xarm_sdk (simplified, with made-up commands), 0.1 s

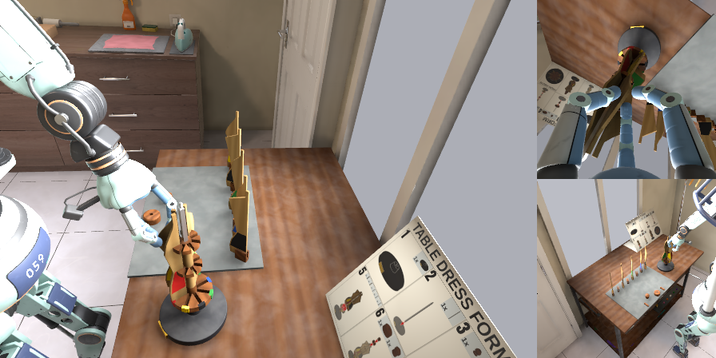R 399 -76 252, 39 -12 -91, 1 99 -13, 20, tips 0 -18 147, 15 9 146, -16 9 147. Base. Camera 554 -508 717, 8 79 -61, 100 -4 7
arm.set_servo_cartesian([399.1, -75.5, 251.5, -171.8, 22.8, -177.1])
arm.set_gripper_position(118)
arm.move_thumb(0.0, -18.1, 146.9)
arm.move_index(15.3, 8.8, 146.4)
arm.move_middle(-15.6, 8.7, 146.8)
base.move(0.0, 0.0, 0.0)

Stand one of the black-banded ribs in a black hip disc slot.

arm.set_servo_cartesian([399.6, -75.5, 292.3, -171.8, 22.9, -177.1])
arm.set_gripper_position(119)
arm.move_thumb(0.0, -18.0, 146.9)
arm.move_index(15.4, 8.8, 146.4)
arm.move_middle(-15.2, 8.6, 146.7)
